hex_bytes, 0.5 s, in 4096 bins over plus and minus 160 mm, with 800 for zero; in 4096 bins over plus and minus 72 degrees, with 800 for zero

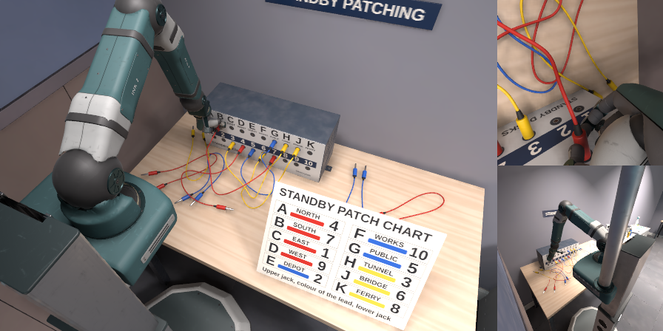R -137 831 899, 69 64 33, -72 61 33, 1, tips 19 35 105, 19 58 108, 7 45 63. Base. Camera 963, -3 76 65, 100 5 0

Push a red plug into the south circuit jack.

7BA7FB83080D7D4805FFF8047DF8137FF813818800800800800800800
